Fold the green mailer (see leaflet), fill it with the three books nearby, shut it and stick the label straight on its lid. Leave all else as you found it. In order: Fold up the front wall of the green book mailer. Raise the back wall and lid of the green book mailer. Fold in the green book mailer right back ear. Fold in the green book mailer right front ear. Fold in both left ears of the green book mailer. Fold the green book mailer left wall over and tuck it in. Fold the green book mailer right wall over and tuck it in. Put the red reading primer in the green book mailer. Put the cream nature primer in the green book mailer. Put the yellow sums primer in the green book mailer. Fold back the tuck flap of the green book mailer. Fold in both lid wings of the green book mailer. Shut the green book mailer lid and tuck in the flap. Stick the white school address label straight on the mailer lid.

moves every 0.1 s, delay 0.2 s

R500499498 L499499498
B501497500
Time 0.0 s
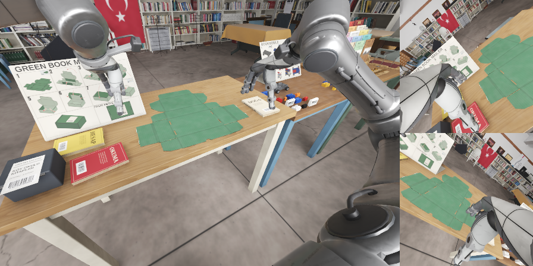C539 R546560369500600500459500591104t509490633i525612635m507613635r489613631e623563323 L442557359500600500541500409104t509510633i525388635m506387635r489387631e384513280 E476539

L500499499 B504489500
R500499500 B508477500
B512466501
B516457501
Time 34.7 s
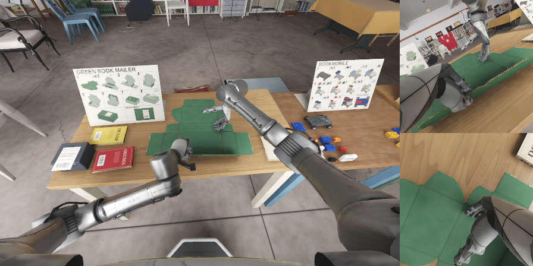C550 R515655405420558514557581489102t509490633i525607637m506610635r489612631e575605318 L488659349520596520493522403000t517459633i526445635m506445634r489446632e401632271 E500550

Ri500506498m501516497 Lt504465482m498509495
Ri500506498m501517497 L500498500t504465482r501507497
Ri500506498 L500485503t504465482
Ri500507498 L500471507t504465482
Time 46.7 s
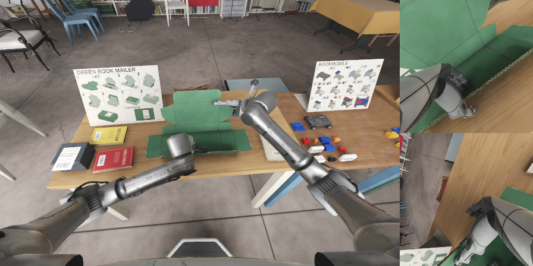C550 R524628401410522538538582543104t509490633i524612635m506613636r489613631e598620295 L490666355506600494500494400047t513481635i525417635m507418635r488417631e413630286 E500550

R530510520490509504500
R542508513493506503500 Lm501482504
R549505505
R544503500
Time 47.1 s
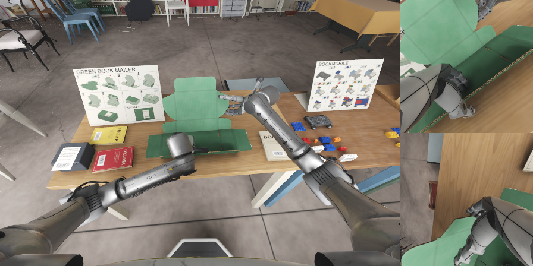C550 R539632411414521546536590525104t509490633i524612635m506613636r489613631e599616298 L490665355506600494500494400047t513481635i525417635m506418635r488417631e413630286 E500550

R524500499
hold
R499500500
hold
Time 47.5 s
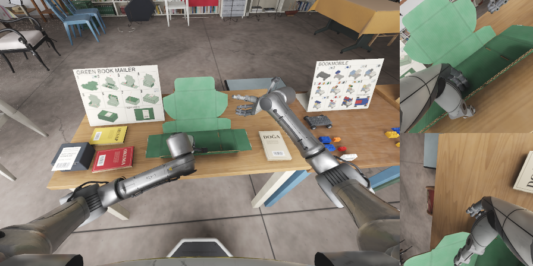C550 R548632411414522546536590525104t509490633i524612635m506613636r489613631e604615296 L490665355506600494500494400048t513481635i525417635m506418635r488417631e412630286 E500550

Lm501482504
hold
R499501501
hold
hold
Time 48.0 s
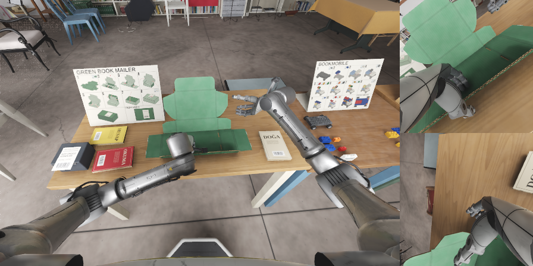C550 R547633411414522546536590525104t509490633i524612635m506613636r489613631e604615296 L490665355506600494500494400048t513481635i525417635m506418635r488417631e412630286 E500550

hold
R499502500503495496500t501506501i500497501m500497500r500497500
R499505500507490491500t501509501i500494501m500494500r500494500
R499507499508487489500t502512501i500491501m500491500r500491500 Lm502481504
R499506499508487489500t502511501i500490500m500490500r500490500
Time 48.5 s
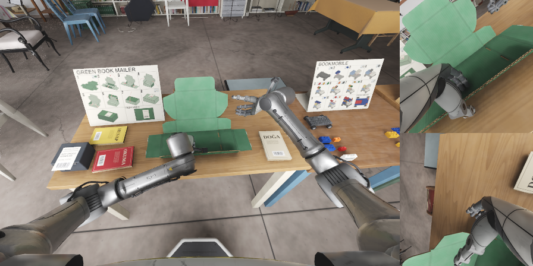C550 R547634411413524542538588530102t509493633i524611635m506611636r489612632e605614297 L490665355506600494500494400048t513481635i525417635m506418635r488417631e413630286 E500550

R499505499508487489500t502511500i501491499m500489500r500489500
R499506499508487490500t501504500i501491499m500489500r500489500e506491504
R499507499508487490500t501503500i500492500m500495500r500496500e506491504
R499506499508487489500t500503500i500496500m500495500r500496500 Lm501481504
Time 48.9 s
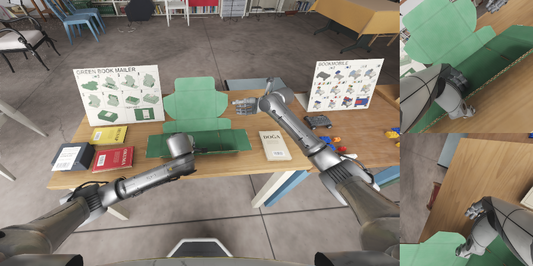C550 R547637410410534528544576548074t511507634i525598636m506598636r489599631e607611298 L490666355506600494500494400048t513481635i525417635m507418635r488417631e413630286 E500550

R498505499508487489500t500503500m500499500r500497500
R498506499508487489500t501515499i499493500m500495499
R498506499508488490500t500500499i500499500m500499500
R498506499508488490500t500505500i500496500m500497500
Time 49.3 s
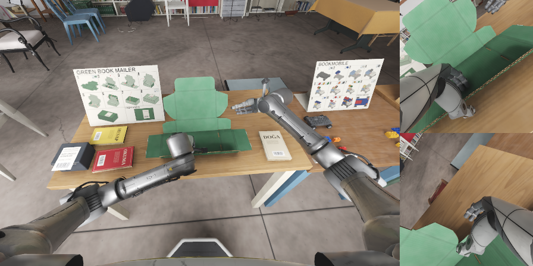C550 R547640409412545516544562565066t512510634i525592635m506593636r489593631e609608299 L490666355506600494500494400048t513481635i525417635m507418635r488417631e412630286 E500550

R498506499509487489500t499494500i500503500m500501500
R498505499509487489500i500502500
R498505499508487490500
R498506499508487490500
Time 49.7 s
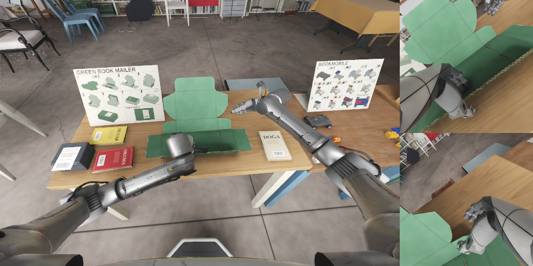C550 R546643408419558506538546580060t513514634i525589636m506590635r489592631e610606301 L490666355506600494500494400048t513481635i525417635m507418635r488417631e412630286 E500550

R498507498508488489500
R497506498508488489500
R497505498508487490500 Lm501480504
R497505498508487490500
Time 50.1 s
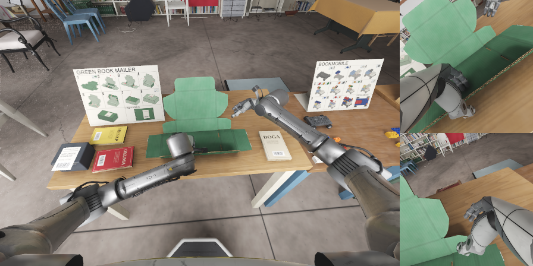C550 R546647407428570499528530591064t512511634i525591636m506591635r489592631e610604302 L490666355506600494500494400048t513481635i525417635m506418635r488417631e412630286 E500550

R497506498508487490500
R497507498508487489500
R497506498508488489500
R497506497508488490500
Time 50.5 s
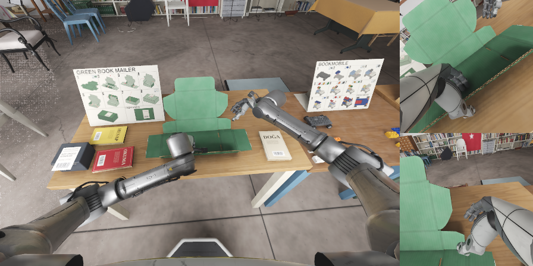C550 R545650406440580495513515598064t512511634i525591636m506591635r489592631e611602303 L490666355506600494500494400048t513481635i525417635m506418635r488417631e412630286 E500550

R496508496508487490500
R495511493508488490500
R492516485505493494500
R491518475502497497500e504512486
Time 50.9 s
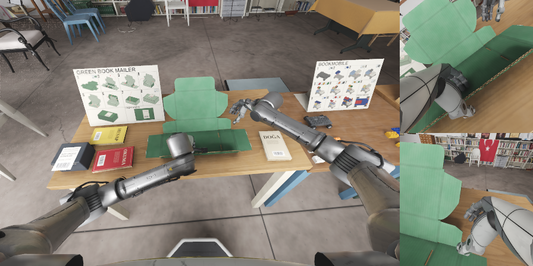C550 R545653405455589496495502600064t512511634i525591636m506591635r489592631e611602303 L490666355506600494500494400048t513481635i525417635m506418635r488417631e412630286 E500550

R491507468500499497500
R493493466500500495500
R491489467500500495500
R485492470500500496500
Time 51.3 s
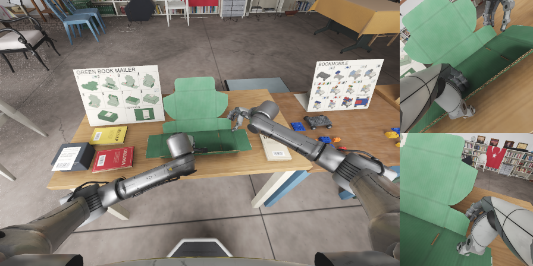C550 R542658394461592497491500600064t512511634i525592635m506591635r489592631e615606296 L490666355506600494500494400048t513481635i525417635m506418635r488417631e412630286 E500550

R477496477500500496500
R471499485499499496500i501498500
R468501492499499497500 L499509499
R469501496i501498500
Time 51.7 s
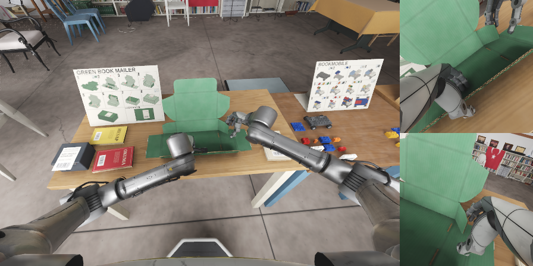C550 R535655383467595498492499600064t512511634i524592635m506591635r489592631e613610293 L490666355506600494500494400048t513481635i525417635m506417635r488417631e412630286 E500550

R471501499 Lm502480504
R478500500e486503510
R506495498500500500500e508494500
R535487495502501500500i500501500
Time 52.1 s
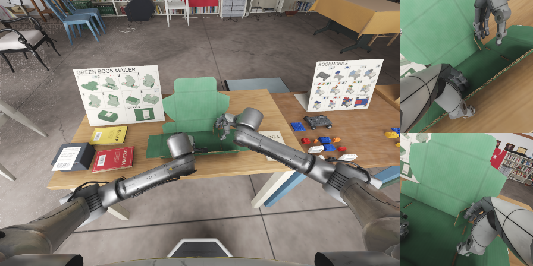C550 R523655381469595498491500600063t512511634i525590635m506591635r489592631e606613297 L490666355506600494500494400048t513481635i525417635m506417635r488417631e413630286 E500550

R545478494508502499500
R538476491513503498500
R527481477512503499500i500501500 Lm501480504
R519490460508503499500
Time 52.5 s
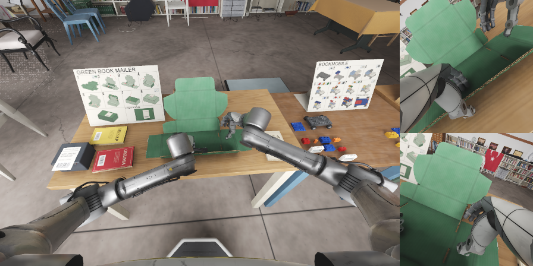C550 R537647379471595509494489599064t512511634i525590635m506591635r489592631e617610288 L490666355506600494500494400048t513481635i525417635m507417635r488417631e412630286 E500550

R511499450506502499500e519511454
R505507451506502499500e511514455
R498521470505501500500
R494530490505501500500
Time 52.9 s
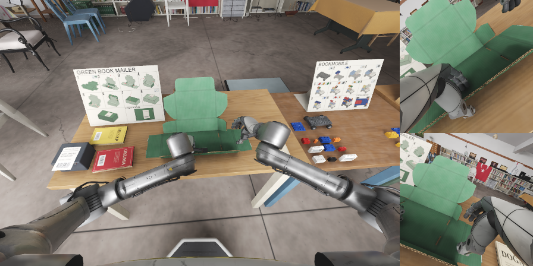C550 R543645363472594520497479598064t512511634i525591635m506591635r489592631e625615269 L490666355506600494500494400048t513481635i525417635m506417635r488417631e412630286 E500550

R494522500
R497509500
hold
hold
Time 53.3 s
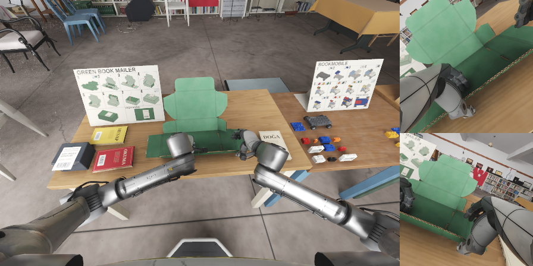C550 R542653359473593525498473596064t512511634i525591635m506591635r489592631e622621263 L490666355506600494500494400048t513481635i525417635m506417635r488417631e413630287 E500550

R498499517504506500500
R496499533507511500500
R492499539508512500500e466520516
R487499536508510500500
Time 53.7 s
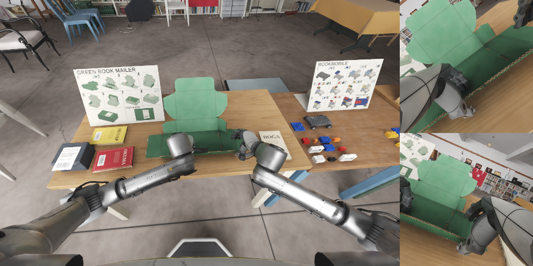C550 R541653363474592530504470595064t512511634i525591635m506591635r489592631e615626265 L490666355506600494500494400048t513481635i525417635m506417635r488417631e412630287 E500550

R476498525506505502500
R467499511504500504500
R466500498502497507500t500502500
R469501489499497509500e487508495
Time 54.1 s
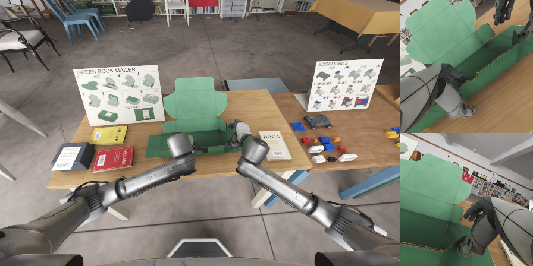C550 R534653376476588540514462591065t512510634i525591635m506591635r489592631e602632270 L490665355506600494500494400048t513481635i525417635m506417635r488417631e413630286 E500550

R472502484498497510500e491507492
R478501486498496509500
R499496505498494502500
R524491525498492494500
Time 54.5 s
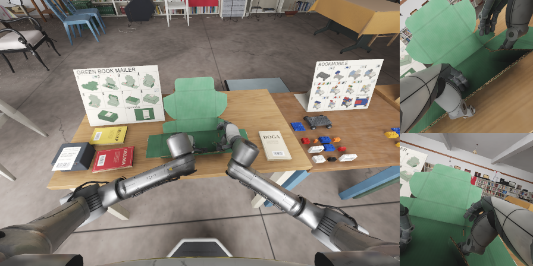C550 R521653371463585538514465592063t512512634i525591635m506591635r489592631e598635268 L490666355506600494500494400048t513481635i525417635m506417635r488417631e413630286 E500550

R542486527496493496500
R549483518492494502500t500499500e552455518 Lm501481504
R547481508489494507500e554450513 Lt500500499
R541481503488494509500e549448510
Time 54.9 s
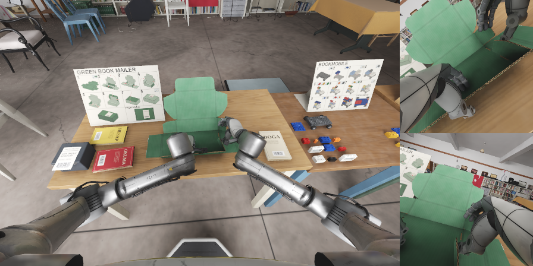C550 R532649378461587530504469595063t512512634i525591635m506591635r489592631e614621277 L490666355506600494500494400048t513481635i525417635m506418635r488417631e413630286 E500550

R531482500487493511500
R524483498487493512500
R520484497487493512500
R518484497488493511500
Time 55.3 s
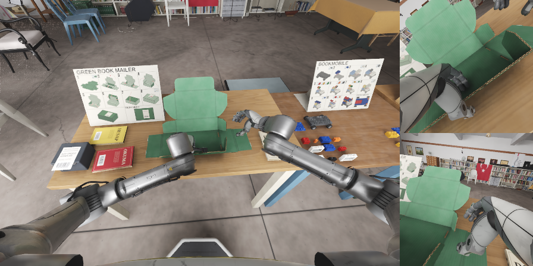C550 R547642379447584510498487599064t512511634i525591635m506591635r489592631e632599281 L490665355506600494500494400048t513481634i525417635m506417635r488417631e412630286 E500550

R512489499492496507500
Lm502481504
hold
R500500500500500500500
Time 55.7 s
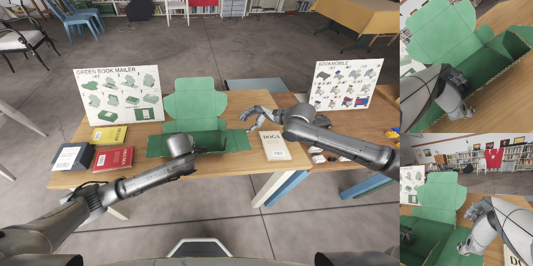C550 R552636377436577495491500600064t512511634i525591635m506591635r489592631e638585284 L490665355506600494500494400048t513481634i525417635m506417635r488417631e412630286 E500550

hold
hold
hold
Rt499494501i500509499m500503500r500501500
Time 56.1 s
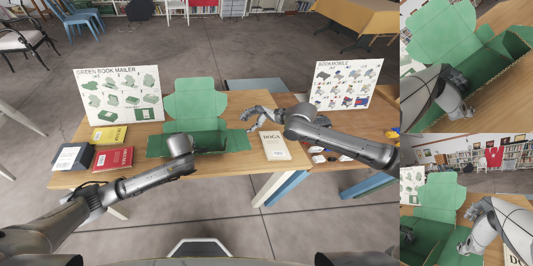C550 R553636377436577495491500600064t512511634i525591635m506591635r489592631e638584283 L490665355506600494500494400048t513481634i525417635m507417635r488417631e412630286 E500550

Rt496477499i500525494m500518497r500510498
Rt495463492i500536487m500533490r500524494
Rt495462484i500539480m500539483r500542483
Rt497472483i499525485m500532482r500539480
Ri500515488
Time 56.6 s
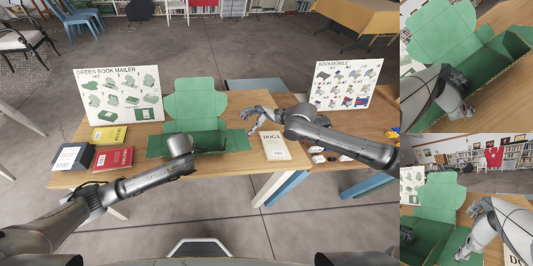C550 R553636377436577495491500600104t508482630i525621627m506616629r489609628e638585283 L490665355506600494500494400048t513481634i525417635m507417635r488417631e412630286 E500550

Rt500494494m500509493r500510492
Rt500498497i500503497r500504497 Lm501481504
R498500501499500500500m500502498
R495502506492502502500
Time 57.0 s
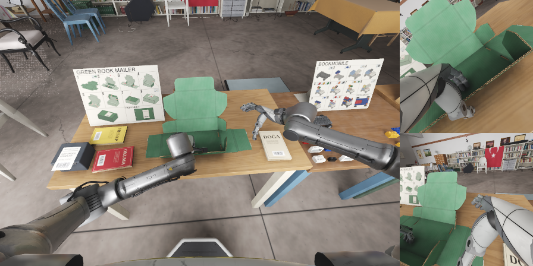C550 R553636377436577495491500600104t506461616i525642612m506641613r489641610e638585283 L490665355506600494500494400048t513481634i525417635m507417635r488417631e412630286 E500550

R492504511486503505500
R490506515483504506500 Lm501481504
R491506515482504506500
R491505514482504506500
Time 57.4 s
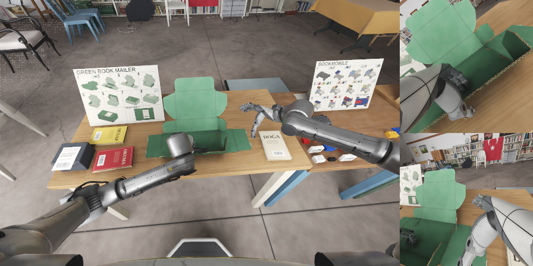C550 R550638380432572486494513599104t506461615i525642612m506643612r489643609e635582291 L490665355506600494500494400048t513481634i525417635m506417635r488417631e412630286 E500550

R491505514483504506500
R490506514482504505500
R490506514482504505500 Lm502481504
R490506514483504505500
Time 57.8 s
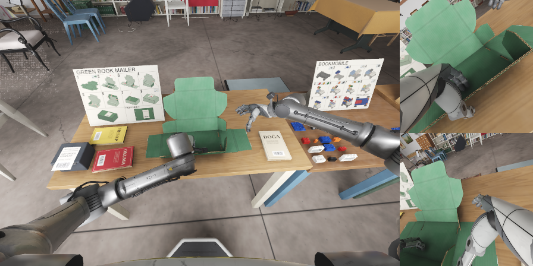C550 R546640386423557471497542591104t506461615i525642612m506643612r489643609e627582301 L490665355506600494500494400048t513481634i525417635m506417635r488417631e412630286 E500550

R491507514483505506500
R491506514483505506500
R490506513483504505500
R485507512484504505500
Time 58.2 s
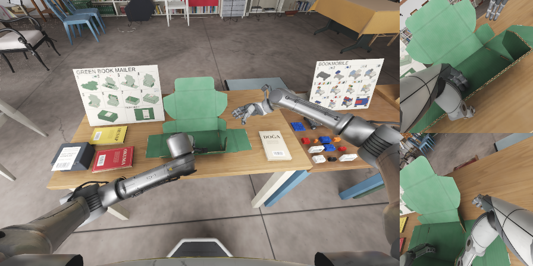C550 R542642392416540463497564577104t506461615i525642612m506643612r489643609e617585309 L490665355506600494500494400048t513481634i525417635m507417635r488417631e412630286 E500550

R479508509485503504500 L499509499496500499500
R473507504491502502500 L499508502490500498500
R468506499e484503508 L499506505483500498500
R468505496e489502505 L499505506479501498500m501480504
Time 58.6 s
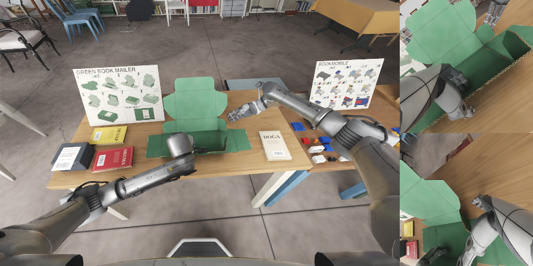C550 R535645395412527460496578562104t506461615i525642612m506643612r489643609e604588317 L490665355506599492501492400048t513481634i525417635m507417635r488417631e413629287 E500550

R471504496 L499505506478501497500
R474503496 L498505505478500497500t500500501i500500501
R478503495501500500500 L498505504479500498500m501477504
R488503489508500501500 L498505504479501498500
